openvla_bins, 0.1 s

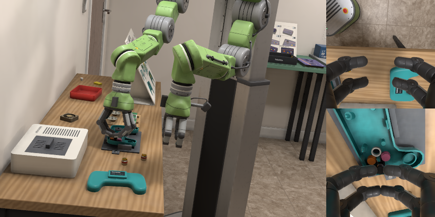R -158 93 1454, -16 98 10, 96 18 -22, 8, tips 18 -12 130, 18 12 130, -18 6 131, -18 -7 131. L 21 97 1286, -18 94 30, 2 31 -95, 38, tips 18 27 131, 18 -27 130, -18 -27 130, -18 27 130. Base. Camera 1380, 11 -95 -30

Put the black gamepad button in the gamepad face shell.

128 129 129 128 128 128 0 128 128 128 128 128 128 128 128 128 128 128 128 128 128 128 128 128 128 76 128 128 128 128 128 128 128 128 128 128 128 128 128 128 128
